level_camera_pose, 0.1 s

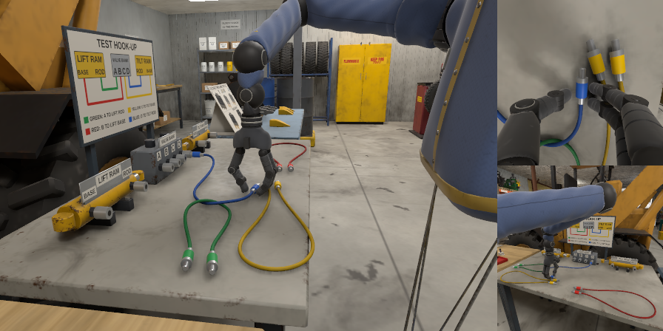R 7 332 957, 1 100 -1, 94 -1 -34, 28, tips 0 -26 177, 15 25 178, -15 25 178. Base. Camera 354, -1 27 96, 100 2 0
R502583489501600499594499466028t500500500i500500500m500500500 B500500500

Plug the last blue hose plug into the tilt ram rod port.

R502583491501600499595499468029t500499500
